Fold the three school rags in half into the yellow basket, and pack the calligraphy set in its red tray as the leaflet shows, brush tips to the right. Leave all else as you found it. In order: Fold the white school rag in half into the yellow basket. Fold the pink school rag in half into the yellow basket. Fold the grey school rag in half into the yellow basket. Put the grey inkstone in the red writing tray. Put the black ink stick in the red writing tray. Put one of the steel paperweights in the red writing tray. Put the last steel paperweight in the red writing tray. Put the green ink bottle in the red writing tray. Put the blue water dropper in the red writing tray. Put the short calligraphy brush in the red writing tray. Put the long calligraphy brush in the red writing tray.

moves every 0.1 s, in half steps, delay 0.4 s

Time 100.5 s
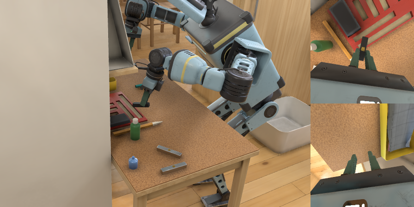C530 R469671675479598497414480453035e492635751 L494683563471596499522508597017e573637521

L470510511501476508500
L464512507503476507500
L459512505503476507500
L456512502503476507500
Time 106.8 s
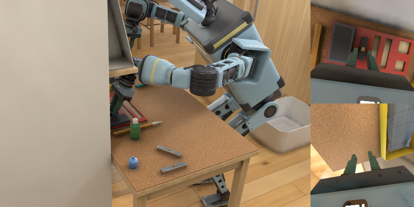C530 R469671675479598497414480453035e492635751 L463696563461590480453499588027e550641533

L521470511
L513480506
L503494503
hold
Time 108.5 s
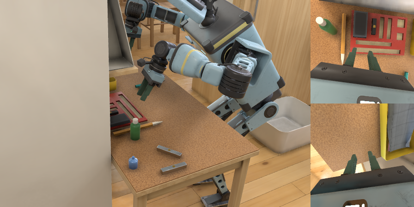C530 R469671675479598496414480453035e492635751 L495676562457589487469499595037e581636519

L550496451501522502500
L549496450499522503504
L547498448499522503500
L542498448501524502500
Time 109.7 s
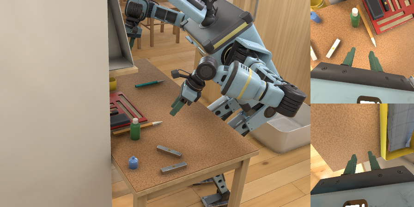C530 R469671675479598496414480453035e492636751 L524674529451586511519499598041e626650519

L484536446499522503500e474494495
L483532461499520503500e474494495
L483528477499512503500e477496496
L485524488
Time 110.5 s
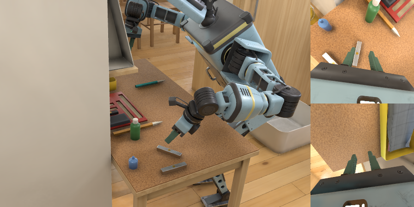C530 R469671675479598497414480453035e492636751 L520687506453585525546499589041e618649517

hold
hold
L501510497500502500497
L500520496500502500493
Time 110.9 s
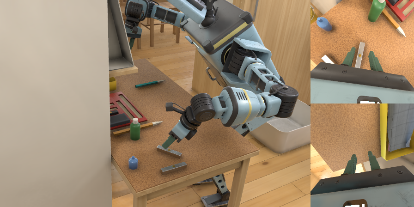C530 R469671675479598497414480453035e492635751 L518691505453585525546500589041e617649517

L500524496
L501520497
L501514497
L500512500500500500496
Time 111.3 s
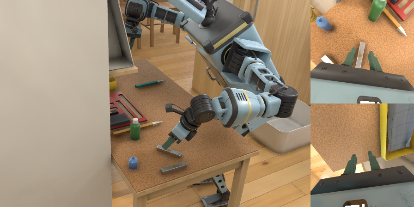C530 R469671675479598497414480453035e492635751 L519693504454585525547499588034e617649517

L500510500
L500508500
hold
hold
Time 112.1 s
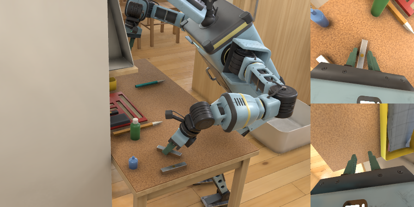C530 R469671675479598497414480453035e492635751 L519697504453585525547500588030e617650517

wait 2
L502490499
L502480499
L502474499
L502474499
L504474500
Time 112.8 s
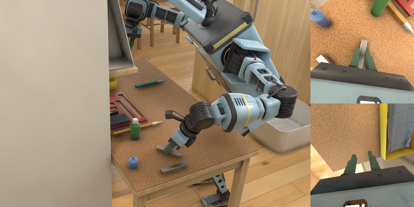C530 R469671675479598497414480453035e492635751 L519697504454585525547499588017e617650517

L505476502500498500500
L506474511500492500500
L508474521500486500500
L511472534500482500500
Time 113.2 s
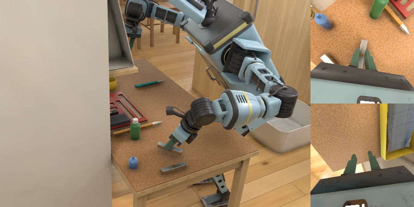C530 R469671675479598497414480453035e492635751 L519692504454585525547499588017e618649517

L513470546500482500500
Re498500501 L513470557500484500500e526512507
L511472564500484500500e522512509
L508474567502482499500e515506507
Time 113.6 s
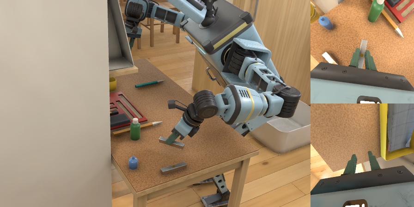C530 R469671675479598497414480453035e492635751 L521687507452585521540500592017e622650518

L504476567502482499500e508500504
L495486562500482500500e496496501
L487490556500482500500e483494496
L476494551502480499500
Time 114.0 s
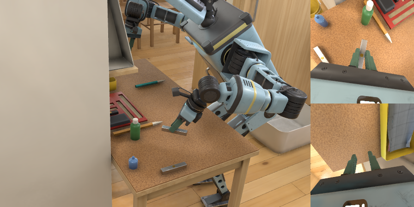C530 R469671675479598497414480453035e492635751 L523681520449585514527500596017e627652519

L469498550500478500500
L466500551500478500500
L462502553500478500500
L460502553500478500500
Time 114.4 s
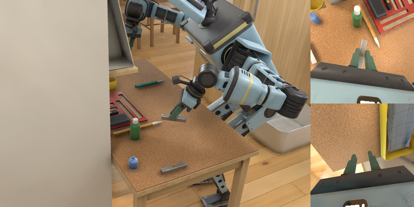C530 R469672675479598497414480453035e492635751 L522678533448585507513500599017e624650518

L458500554500478500500
L456500555500476500500e416470499
L456502555500476500500e412466503
L457502550501476502500
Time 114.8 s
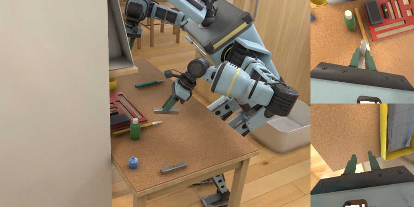C530 R469671675479598497414480453035e492635751 L514678544447585498497500600017e611646516

L455504546501478502500
L450504544500482500500
L443506541500488500500
L430510537500490500500
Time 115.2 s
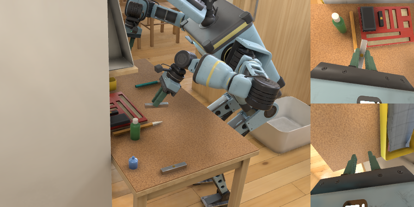C530 R469671675479598497414480453035e492635751 L504679556448585489479500598017e592640516

L420514532500490500500e410490538
L414518526500490500500e417492540
L411518520501490502500e422494544
L414518515501490502500
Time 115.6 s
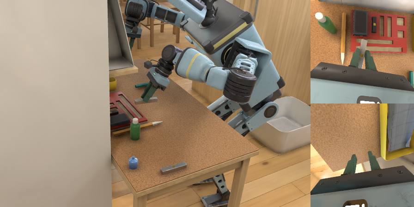C530 R469671675479598497414480453035e492635751 L492680566450585483467500594017e572637521

L422520510500490500500
L435518503500490500500
L448516498500492500500
L463514492
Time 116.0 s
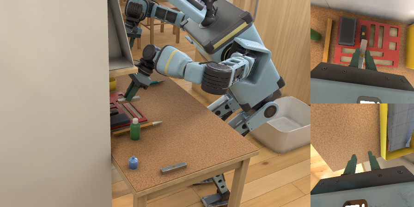C530 R469672675479598497414480453035e492635751 L473684571452585479460499591017e554636531

L475514490499498503500
L479514491
L482514492500500500500
L485514493
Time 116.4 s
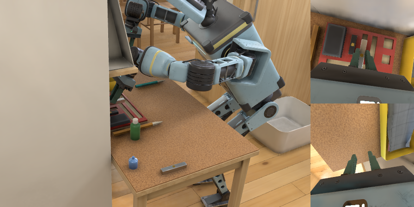C530 R468671675479598497414480453035e492635751 L459688572454585476454500589017e545638537

L490512495
L495506498
hold
L500498500
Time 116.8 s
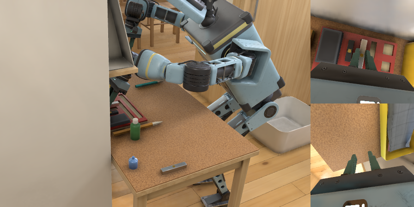C530 R469671675479598497414480453035e492635751 L455692570453585476453500588017e544640539

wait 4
L500500500
hold
L502502499
L502502499
L500502500
L500504500
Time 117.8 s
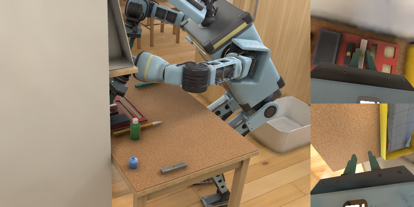C530 R469671675479598497414480453035e492635751 L454694569453585476453500588017e543641539

L501506502
L500506500
L500506500
L500506500
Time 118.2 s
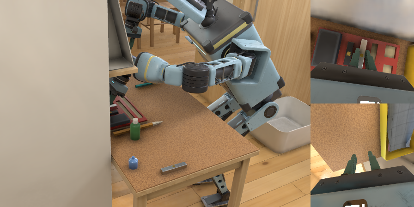C530 R469671675479598497414480453035e492635751 L454694569453585476453500588017e543641539

hold
hold
L500500500500500500504
L500500500500500500510
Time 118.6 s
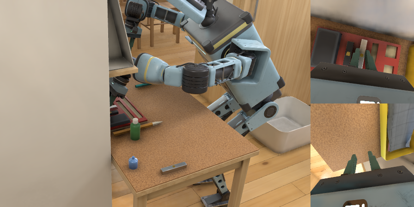C530 R469671675479598497414480453035e492635751 L454696569453585476453500588017e543642539

hold
hold
hold
hold
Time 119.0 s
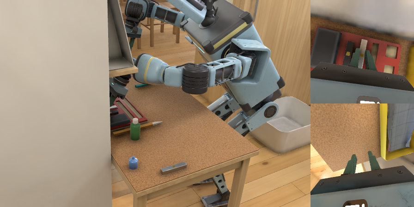C530 R469671675479598497414480453035e492635751 L454696569453585475453500588027e543642539

L503496501
L506492504
L511484507
L514478508
L517472511e506478498
L519472512
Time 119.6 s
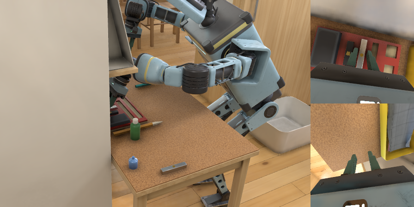C530 R469671675479598497414480453035e492635751 L454695570453585475453500588027e543642538

L513482506
L504494500
hold
hold
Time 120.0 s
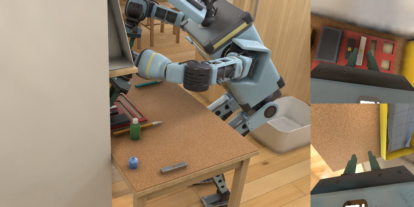C530 R469671675479598497414480453035e492635751 L458689572453585475453500588027e545638538

L536484499500500500503
L573468496500500500504
L588462489
L586468485
L582472478e565484463
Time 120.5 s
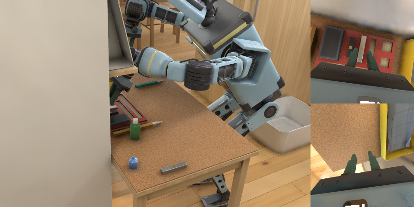C530 R468671675479598497414480453035e492635751 L459688572453585475453500588027e547637536

L578474473501500497505
L575478466
L568484460
L565488452
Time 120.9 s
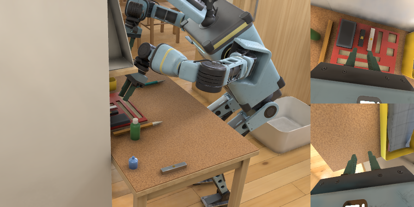C530 R469671675479598496414480453035e492635751 L478681570452584476453499588031e561634527

L565490446500500500503
L564492438
L564494431
L565494429499502498500
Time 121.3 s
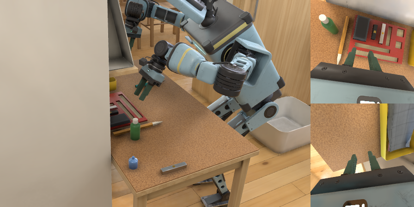C530 R469671675479598496414480453035e492635751 L495676560453585476453499588036e577635520

L563494428499502498503
L558496425
L551500425500500500500
L543504422
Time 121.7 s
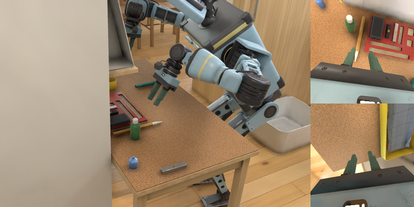C530 R469671675479598496414480453035e492635751 L508675547453585476454499589039e599641515

L536508418
L529512410500500500500
L523516406
L516522405
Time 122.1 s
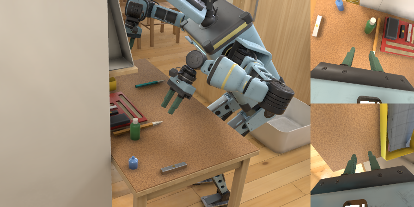C530 R469671675479598496414480453035e492635751 L521674529453585476454499589042e618648517

L509524405
L504526409
L500526419500502500500
L495524434
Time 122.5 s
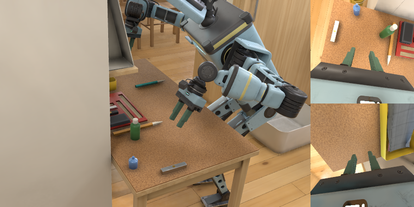C530 R469671675479598496414480453035e492635751 L526677511453585477455499589042e628651519

L491522446
L489518459
L489518470
L487516477
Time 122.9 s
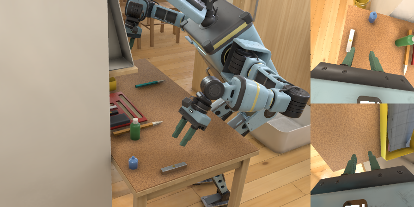C530 R469671675479598496414480453035e492635751 L527683492453585477455499590042e627651519

L485516478
L487516481
L486514486
L493508492
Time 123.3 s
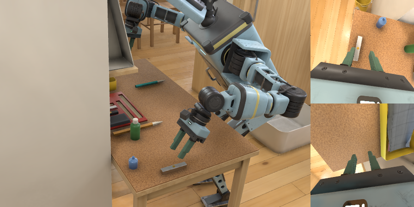C530 R469671675479598497414480453035e492635751 L525687484453585477456499590042e624650518

hold
L500500500
hold
L500502500500500500496
